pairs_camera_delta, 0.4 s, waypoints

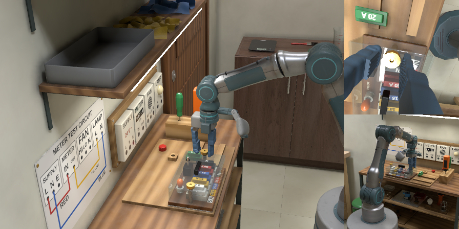R 132 135 1665, 4 89 45, 93 14 -35, 34. Base. Camera 984, -4 -89 -45

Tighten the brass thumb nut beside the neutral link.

position x=-2 y=-7 z=+13 rotation rx=-1.7 ry=-47.6 rz=-24.0 | base forward=+0 left=+1 turn_left=+0.0
